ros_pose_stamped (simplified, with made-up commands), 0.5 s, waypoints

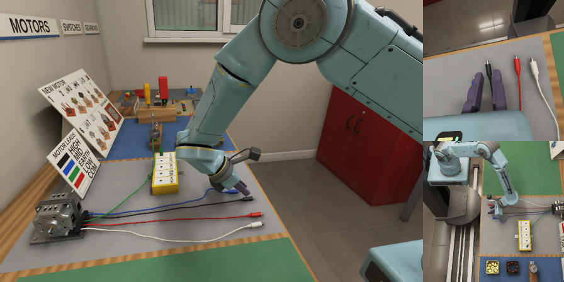R 362 -323 851, -67 -2 -74, -2 100 -1, 18. Camera 537 134 1231, -16 -88 -44, -98 18 1
pose: {position: {x: 0.3619, y: -0.3235, z: 0.8510}, orientation: {x: 0.008, y: -0.932, z: 0.008, w: 0.361}}
gripper: {position: 0.0177}

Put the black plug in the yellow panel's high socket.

pose: {position: {x: 0.3513, y: -0.3306, z: 0.8134}, orientation: {x: 0.004, y: -0.930, z: 0.006, w: 0.367}}
